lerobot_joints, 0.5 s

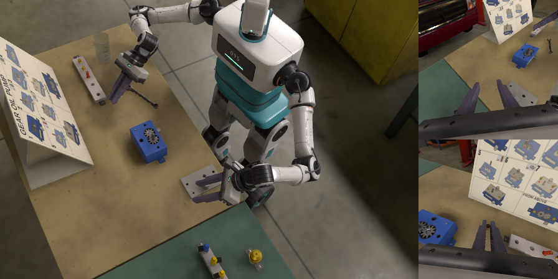R joints 60 49 -46 123 -135 91 52, 560 -219 1089, 72 5 -69, 6 -100 0, 11. L joints 61 50 -19 85 -94 95 -28, 581 309 1154, 45 -54 -71, -77 -64 0, 50. Torso joints 403. Base. Camera 1066 788 2564, -39 -37 -85, -75 65 6
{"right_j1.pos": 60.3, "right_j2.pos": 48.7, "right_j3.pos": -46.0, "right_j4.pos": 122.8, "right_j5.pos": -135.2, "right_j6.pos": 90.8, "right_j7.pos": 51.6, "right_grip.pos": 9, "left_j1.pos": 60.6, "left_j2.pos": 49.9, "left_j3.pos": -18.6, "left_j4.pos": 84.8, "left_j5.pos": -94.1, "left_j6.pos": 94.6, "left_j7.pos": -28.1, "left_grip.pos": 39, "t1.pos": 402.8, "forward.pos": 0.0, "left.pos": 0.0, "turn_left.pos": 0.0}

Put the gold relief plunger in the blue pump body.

{"right_j1.pos": 64.9, "right_j2.pos": 34.9, "right_j3.pos": -50.7, "right_j4.pos": 116.2, "right_j5.pos": -132.1, "right_j6.pos": 85.8, "right_j7.pos": 40.8, "right_grip.pos": 0, "left_j1.pos": 60.5, "left_j2.pos": 49.9, "left_j3.pos": -18.6, "left_j4.pos": 84.9, "left_j5.pos": -94.0, "left_j6.pos": 94.5, "left_j7.pos": -28.2, "left_grip.pos": 39, "t1.pos": 402.8, "forward.pos": 0.0, "left.pos": 0.0, "turn_left.pos": 0.0}
